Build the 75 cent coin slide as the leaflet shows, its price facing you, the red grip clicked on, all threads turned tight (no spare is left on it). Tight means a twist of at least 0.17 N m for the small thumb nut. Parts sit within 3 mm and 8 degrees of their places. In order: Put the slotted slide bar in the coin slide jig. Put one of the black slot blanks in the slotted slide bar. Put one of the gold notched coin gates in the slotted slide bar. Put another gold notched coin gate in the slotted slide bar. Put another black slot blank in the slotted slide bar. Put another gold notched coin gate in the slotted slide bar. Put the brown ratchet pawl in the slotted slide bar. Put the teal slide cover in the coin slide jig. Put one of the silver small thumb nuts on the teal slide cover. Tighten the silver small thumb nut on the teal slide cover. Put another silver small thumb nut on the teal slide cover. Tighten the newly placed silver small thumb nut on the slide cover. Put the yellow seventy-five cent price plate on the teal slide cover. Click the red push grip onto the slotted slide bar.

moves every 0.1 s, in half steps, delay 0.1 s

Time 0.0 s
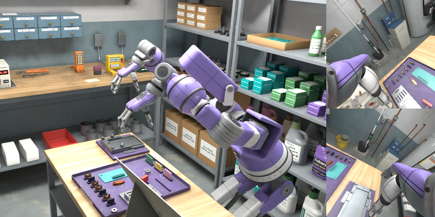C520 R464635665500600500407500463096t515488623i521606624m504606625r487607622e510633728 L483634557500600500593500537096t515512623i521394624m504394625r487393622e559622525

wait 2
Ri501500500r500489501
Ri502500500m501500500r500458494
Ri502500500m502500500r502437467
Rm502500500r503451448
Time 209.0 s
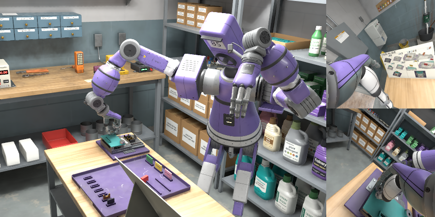C520 R445692671500600501583500556015t514531624i524561625m506560625r490540562e468586662 L564597515500600500539500592096t515512623i521394624m504394625r487393622e627601547

R499500503500616500500i498493497r500501497
R501500502500616500500i498492497r500501497
R501500502500616500500
R501500502500618500500
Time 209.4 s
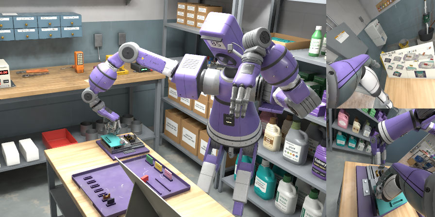C520 R445693671501600500595500468014t515532624i523561625m506560625r490541558e468590675 L564597515500600500539500592096t515512623i521394624m504394625r487393622e627601547

R502500503500618500500r500501499
R502500503500614500500e520468523
R501500502501618502500
R501500502501616502500r500501499
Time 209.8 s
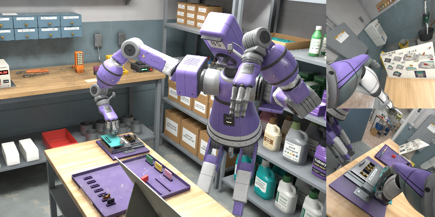C520 R445693671501600500549499413014t515531624i523561625m505560625r490542557e470586680 L564597515500600500539500592096t515512623i521394624m504394625r487393622e627601547

R501500502500618500500e530458525
R501500502500616500500
R501500502500610500500e536464532
R501500502500594500500
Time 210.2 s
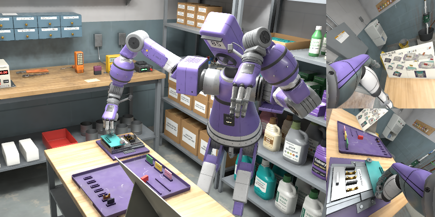C520 R445693671500600499467499405014t516531624i523561625m506559625r490543556e476578686 L564597515500600500539500592096t515512623i521394624m504394625r487393622e627601547

R503500501500582500500e519482514
R502500499500576500500e497484470
R502500499502582499500e477486412
R500500500502590499500e469492373
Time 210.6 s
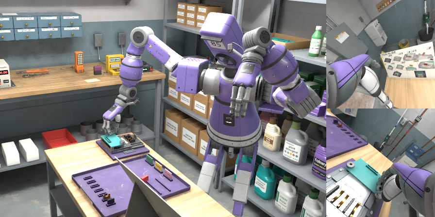C520 R445693671500600499418499442014t515532624i523561625m505559625r490543556e480574687 L564597516500600500539500592096t515512623i521394624m504394625r487393622e627601547

R503500501503580501500e475500386
R503500501501564502500t501515495
R500500500500548500500e491506418
R500500500500526500500
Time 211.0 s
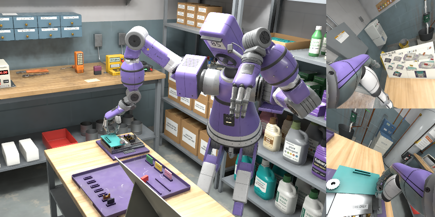C520 R446693671500600499400500495014t515532624i524562625m505560625r490543556e475572667 L564597515500600500539500592096t515512623i521394624m504394625r487393622e627601547

hold
hold
R500500500500500500500
hold
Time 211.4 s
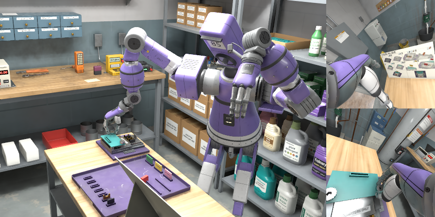C520 R446693671500600499400500507014t515532624i524562625m505560625r490543556e475573659 L564597515500600500539500592096t515512623i521394624m504394625r487393622e627601547

hold
Rt501510497i499493498m500495497
Rt500503499i500498499m500498499
Rt500499500i500501500m500501500
R500500500500492500500t500499500i500501500m500501500
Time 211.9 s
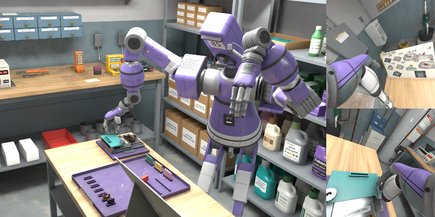C520 R446693671500600499400500507015t515531624i524563625m505561625r490543556e475573659 L564597515500600500539500592096t515512623i521394624m504394625r487393622e627601547

R500500500500472500500t500498500i500502500m500502500e499504514
R498500501500450500500t500497500i500502500m500502500
R499500498500424500500t500494500i499506500m500508500r500499502e502502565
R499500498498406501500i500504500r500499505e513500605
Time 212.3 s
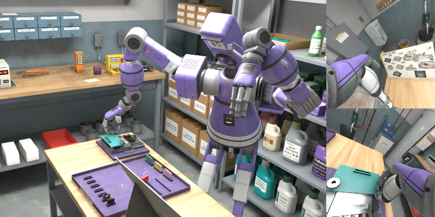C520 R446693671500600500402500482021t515529624i524565626m505564625r490543556e475573662 L564597515500600500539500592096t515512623i521394624m504394625r487393622e627601547

R500500500498400501500i500503500m501504500r500499505e513506602
R499502503500400500500r500499506
R497500504500400500500r500499505
R498502501500392500500r500499504e477534488
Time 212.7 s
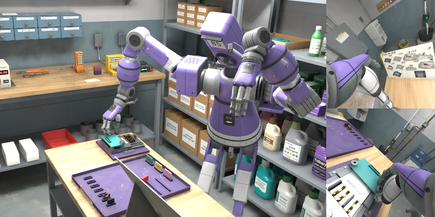C520 R445693671499600499445499417030t515525624i524570626m506569625r490541564e476576680 L565597516500600500539500592096t515512623i521394624m504394625r487393622e627601547

R501502502500386500500
R503502501501384497500
R500500500501386497500
R500500500500382500500
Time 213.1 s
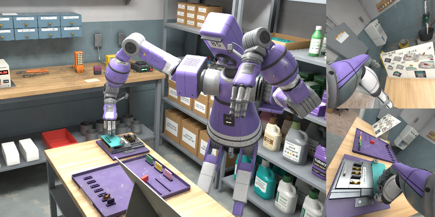C520 R445693671500600500513500401030t515524624i524570626m506569625r490540565e472582677 L564597515500600500539500592096t515512623i521394624m504394625r487393622e627601547

R500500500500384500500e480534472
R499500498500386500500
R499500498502386499500
R499500498502386499500
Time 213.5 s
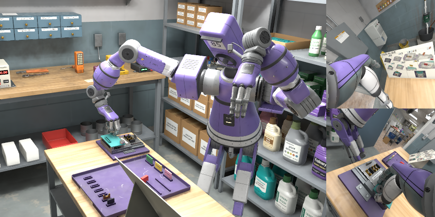C520 R445693671500600500588500452030t515524624i524570626m506569625r490540565e467590670 L564597515500600500539500592096t515512623i521394624m504394625r487393622e627601547

R500500500500384500500e495500446
R499500498500384500500
R501500497500382500500
R501500497500384500500
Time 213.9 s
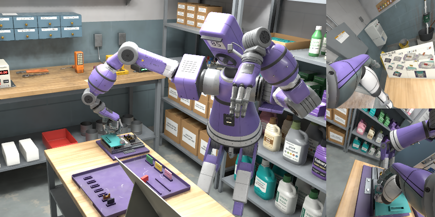C520 R445693671500600500595500532030t515524624i524570626m506569625r490540565e467588659 L564597515500600500539500592096t515512623i521394624m504394625r487393622e627601547

R502500499500384500500t500504500i500494500m500495500
R502500499503384501500
R502500499503394501500i500494500m500494500e525462463
R503500498500414500500t499503501i500494500m500495500e517470497
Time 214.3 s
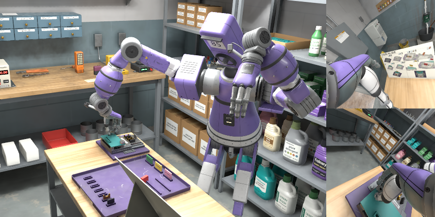C520 R445693671500600501548499588022t516528624i524564626m506565625r490540565e470582650 L564597515500600500539500592096t515512623i521394624m504394625r487393622e627601547

R502500499497444499500i500494500m500495500e509480516
R502500499500472500500t499498500i500494500m500494500
R502502499501506502500t499504499i499497499m500498499
R500502500501536502500t500511497i499496498m500497498r500500498
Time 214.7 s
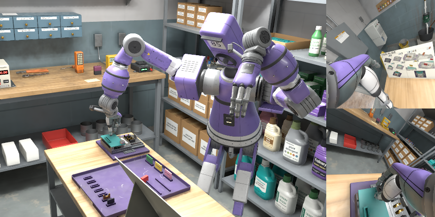C520 R445693671500600501518499598017t515528625i524560626m507560626r490540565e473578650 L565597516500600500539500592096t515512623i521394624m504394625r487393622e627601547

R499502498500564500500t501517495i498493497m499495497r500500497
R500500500500592500500t502516495m499493496r500500497
R501500502500610500500t503516495i498491497m499491496r500500497
R501500502500616500500r500500497
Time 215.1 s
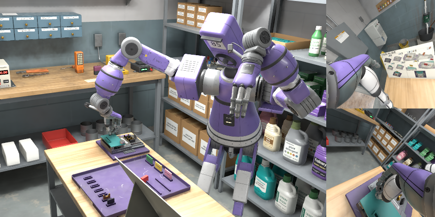C520 R445693671500600501571500570015t514531624i524560626m506561625r490541562e469584659 L564597515500600500539500592096t515512623i521394624m504394625r487393622e627601547

R500500500498614501500
R500500500498614501500r500501497
R500500500498614501500
R500500500499616498500
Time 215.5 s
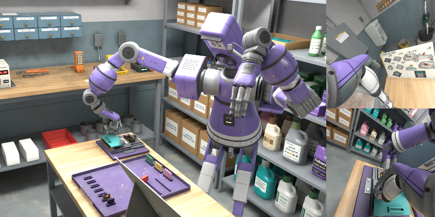C520 R445693671500600501600500507015t514531624i524559626m506561625r490541559e467589668 L564597515500600500539500592096t515512623i521394624m504394625r487393622e627601547

R500500500500616500500t504516495r500501498
R500500500500614500500
R500500500498616501500e515476526
R498500501498616501500
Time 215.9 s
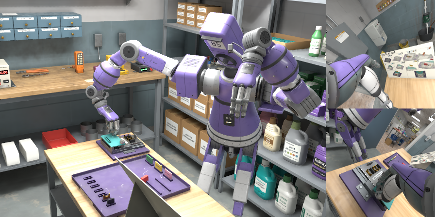C520 R446693671501600500564499423014t515531624i524559625m506560625r490542556e469588679 L565597515500600500539500592096t515512623i521394624m504394625r487393622e627601547

R498500501501614502500
R498500501501616502500
R498500501500616500500e529460523
R498500501500616500500
